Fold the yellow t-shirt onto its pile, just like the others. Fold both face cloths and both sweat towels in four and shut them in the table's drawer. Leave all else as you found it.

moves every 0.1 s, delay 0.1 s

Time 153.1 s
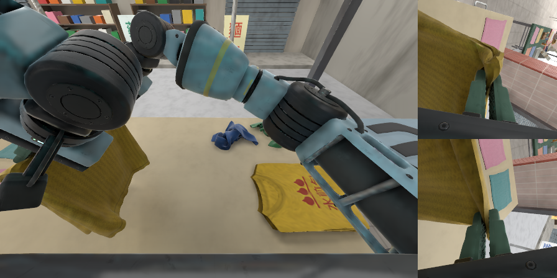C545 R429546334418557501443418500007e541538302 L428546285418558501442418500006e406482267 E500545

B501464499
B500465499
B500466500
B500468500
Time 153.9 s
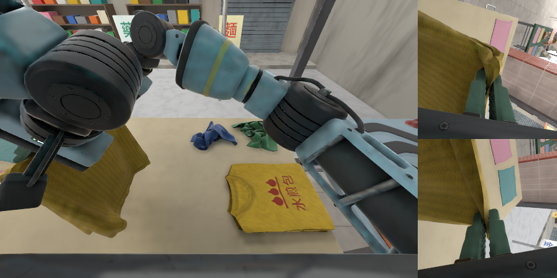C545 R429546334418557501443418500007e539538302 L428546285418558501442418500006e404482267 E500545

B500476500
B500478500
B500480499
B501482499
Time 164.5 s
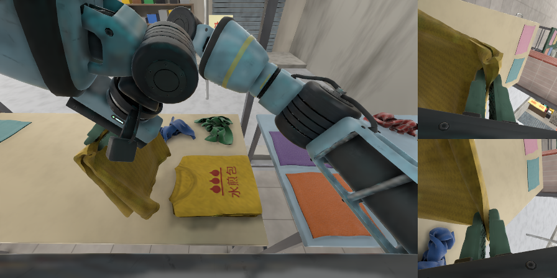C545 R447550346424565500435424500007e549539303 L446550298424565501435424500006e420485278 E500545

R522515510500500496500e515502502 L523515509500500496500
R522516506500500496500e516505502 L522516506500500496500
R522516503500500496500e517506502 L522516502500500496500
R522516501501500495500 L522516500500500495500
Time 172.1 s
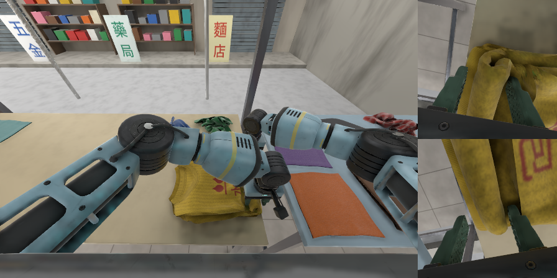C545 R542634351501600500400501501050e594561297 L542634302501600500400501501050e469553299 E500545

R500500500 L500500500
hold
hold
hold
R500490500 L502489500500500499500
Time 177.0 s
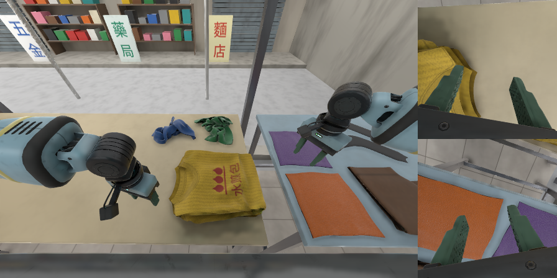C545 R581598324500600500450500587050e633545266 L455613293499600500403499525060e383539286 E500545

L534513483503491499500e535507526
L535514484505493499500e539511526
L537516486506494499500e544515526
L538516488506493499500
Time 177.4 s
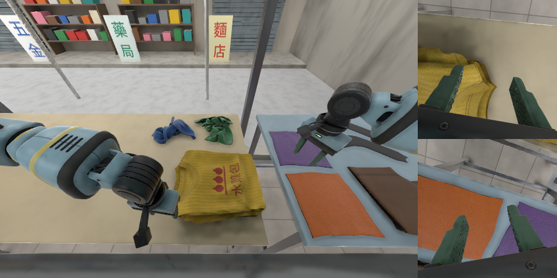C545 R581598323500600500450500587050e633545266 L470619285499600505401499513060e401543298 E500545

L538517490506493499500
L537518491506494499500
L531515493505495499500
L523510496504496499500
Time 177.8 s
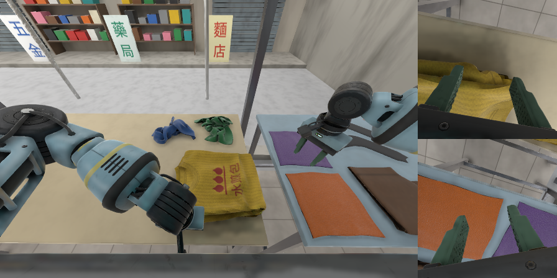C545 R581598323500600500450500587050e633545266 L486627281499599514400499503060e421552304 E500545

R500500500 L512505499
hold
hold
hold
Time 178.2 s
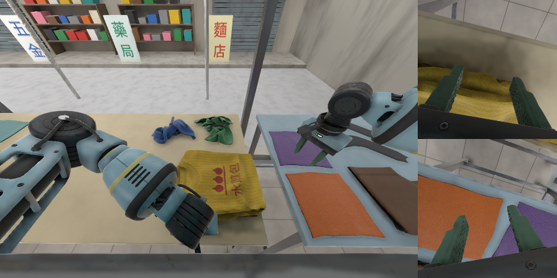C545 R581598324499600500450500587050e633545266 L491629280499599517400499500060e425554305 E500545

L501506499500500500485
L502513498499500500500
L502520497498500500500e504511499
L503522497498500500500
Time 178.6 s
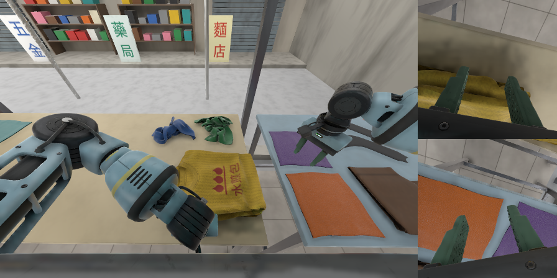C545 R581598323499600500450500587050e633545266 L491633280499599516400499500045e426557304 E500545

L503521497498500500500
L503518498497501499500
L502513499497501499500
L500509501497500500500
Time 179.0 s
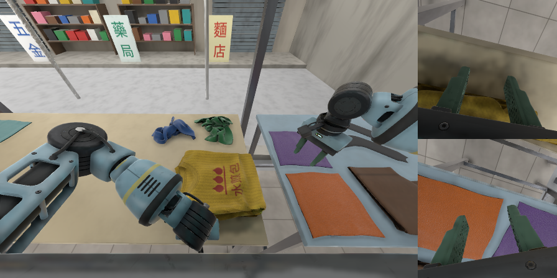C545 R581598324499600500450500587050e633545266 L492641279500599513400500501045e427562304 E500545

L500506507497500500500
L500503515497500500500
L501500519495500500500
L500498518494500500500e493492500
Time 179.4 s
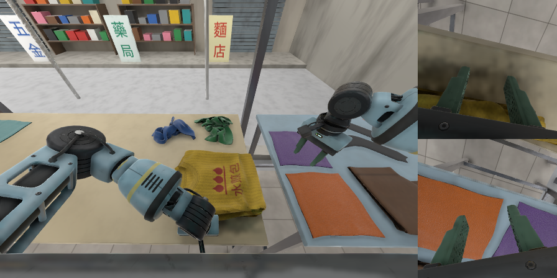C545 R581598324499600500450500587050e633545266 L493643283500600507400500501045e424563303 E500545

L500497514495500500500e495492500
L500497509496500500500e496495500
L500499504e498498500
hold
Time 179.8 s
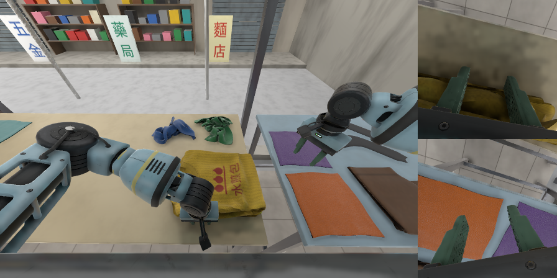C545 R581598324499600500450500587050e633545266 L493643289500600501400500501045e422561303 E500545

hold
hold
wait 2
L499493494
L497484488
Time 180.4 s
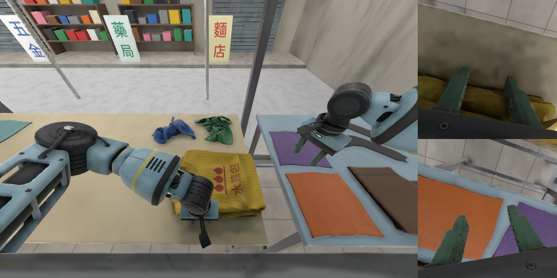C545 R581598324499600500450500587050e633545266 L492642288500600500400500501045e422560303 E500545

L493472490
L488463497
L481459502e476468498
L475460505
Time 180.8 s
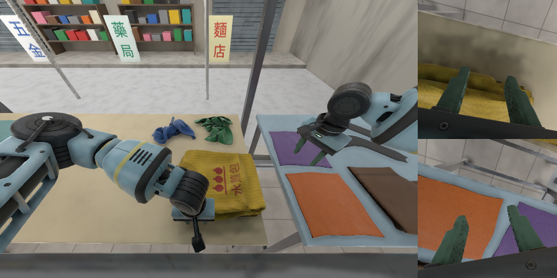C545 R581598324499600500450500587050e633545266 L487627286500600500400500501045e415550303 E500545

L473467506500503500500
L473476507500506500500
L472483509500508500500
L470485512500510501500
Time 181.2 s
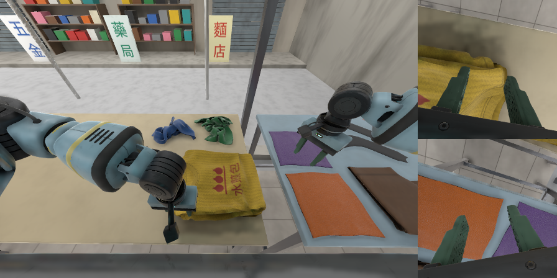C545 R581598324499600500450500587050e633545266 L475615289501600501400501509045e401541298 E500545

L467487515500511501500
L466488518499512500500
L465489521499511500500e467491476
L463490523500511500500e471492475
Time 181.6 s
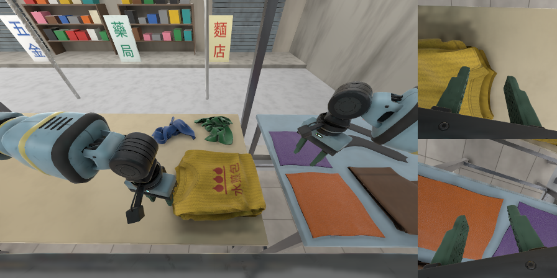C545 R581598323499600500450500587050e633545266 L461609296501600500403501525045e386538288 E500545

L461492526500511500500
L459493528500512500500
L457495530500512501500
L457496531501511501500
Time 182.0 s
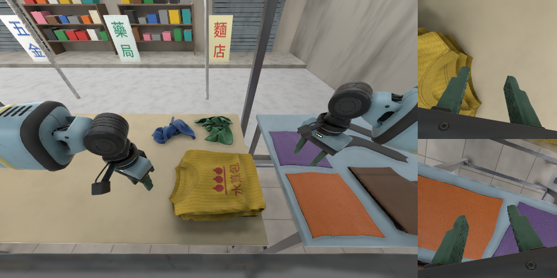C545 R581598324499600500450500587050e633545266 L443606309501600500409501542045e374537277 E500545

L465498526501509500500
L474499519500506500500e494499491
L486500510500503501500
hold
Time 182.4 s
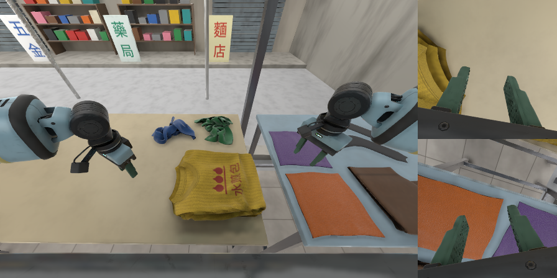C545 R581598324499600500450500587050e633545266 L431605317501600500413501550045e370538272 E500545

hold
L500500500500500500500
hold
hold
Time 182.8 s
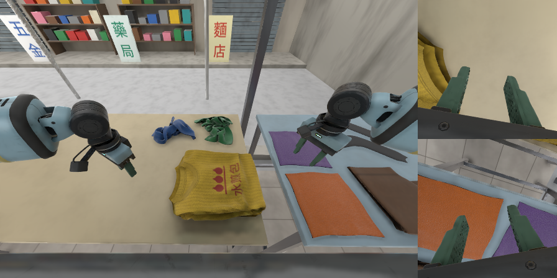C545 R581598324499600500450500587050e633545266 L431606318500600500414500551045e370538272 E500545

R494499500500501500500 L505498501500503500505
R487498500500503501500 L510495502500507499500
R480496500500504502500 L515493504501511499500
R474495500500504503500 L518491505501513498500
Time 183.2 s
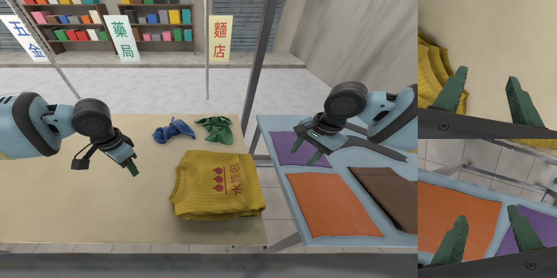C545 R577597324498600500453500588050e632545268 L434604318501600500417501556050e371538273 E500545

R471495500500504504500e491496513 L520490505501514498500
R471495501500505504500e489495514 L520490504501515498500
R472495501499505503500 L520490504500515498500
R472494501500505503500 L520489505500515498500
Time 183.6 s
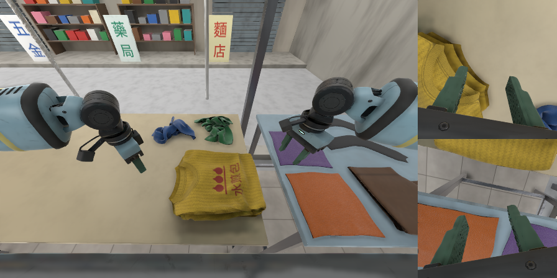C545 R565595324493600500459497591050e628544273 L442600320504600501432502573050e375536278 E500545

R472497500499505503500 L520492505500514499500
R471495500499505504500 L520491505501514498500e513493511
R471495500500505504500 L520490505501515498500
R472495500500505503500 L520490504501515498500
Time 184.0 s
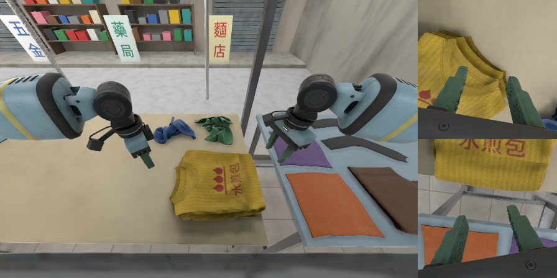C545 R551593324488599500467496594050e622543281 L452595323506600501452502588050e382533284 E500545

R472496500500505503500 L520491504501515498500
R473495501500505503500 L519491505501514498500
R478496500500504503500e488496510 L516492503500511499500
R484497500500503502500 L512494502500508499500
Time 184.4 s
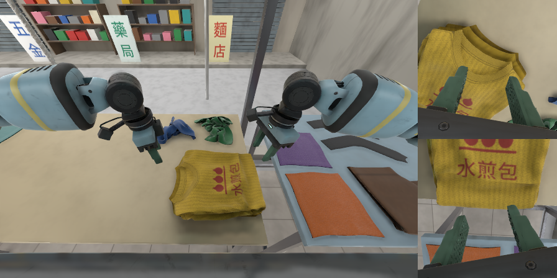C545 R540591324485599500474495596050e617543285 L460592324508600500470503595050e386532288 E500545

R492498500 L506497501
R497499500
L500500500500500500500
hold
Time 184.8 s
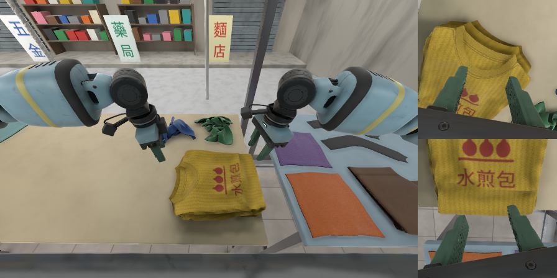C545 R537590324483599501476495597050e615542287 L462590324509600500475503597050e389532289 E500545

hold
B501504500
B503511500
B506519500
B508526500
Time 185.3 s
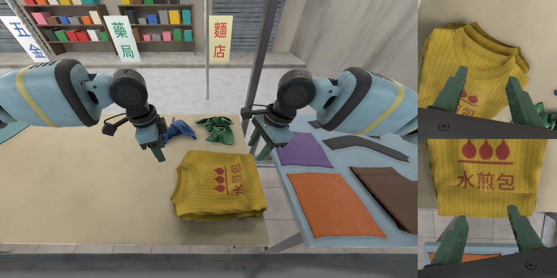C545 R537590324483599501476495597050e615542287 L462590324509600500475503597050e389532289 E500545

B508530499
B509531499
B509531500
B508528500
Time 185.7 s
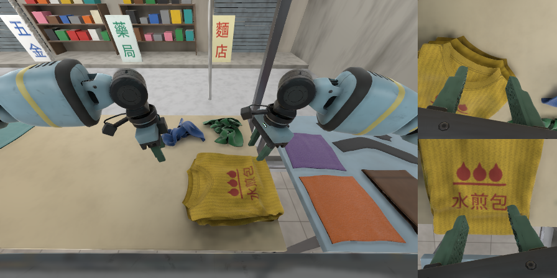C545 R537590324483599501476495597050e615542287 L462590324509600500475503597050e389532289 E500545

B507524500
B505518500
B503511500
B503504496
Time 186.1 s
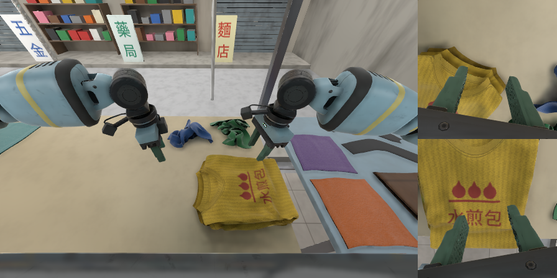C545 R537590324484599501476495597050e616542286 L462590324509600499475503597050e390532289 E500545

B511502484
B523504467
B534506452
L498503505 B539507446
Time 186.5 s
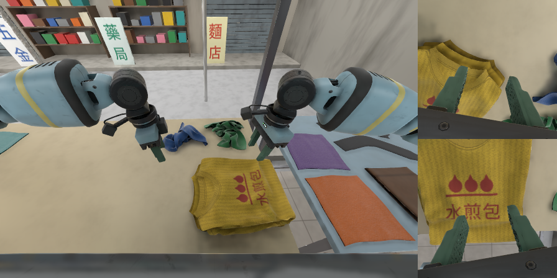C545 R537590324483599501476495597050e613542288 L462590325509600500475502597050e387532286 E500545

B538508448
B529506459
B516504476
hold
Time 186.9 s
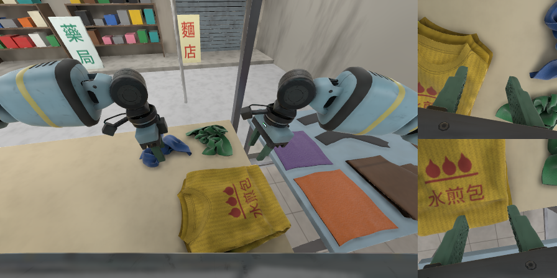C545 R537590324483599500476495597050e615542286 L462591324509600499475503597050e389532288 E500545

R500498496500500500500
hold
hold
hold
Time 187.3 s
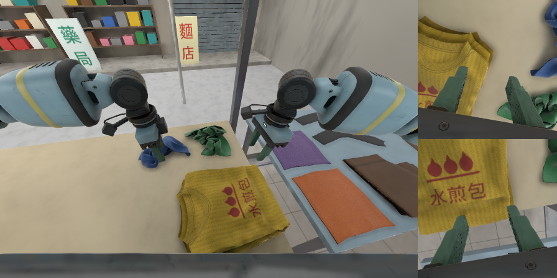C545 R537590324483599501476495597050e615542287 L462590325509600500475503597050e389532290 E500545

hold
hold
hold
R500504500e500510502 L500504500e499512502
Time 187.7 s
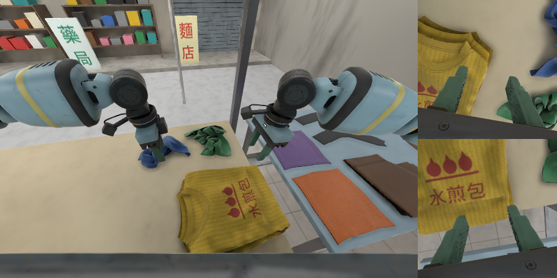C545 R537590324483599500476495597050e615542287 L462590324509600500475503597050e389532289 E500545

R500514500499500500500e499532505 L500513500499500500500e497536507
R500523500498500500500e498550509 L500523500498500500500e497555510
R500526500e498555509 L499526501e498561510
R500526500e497554507 L499526500e499560508
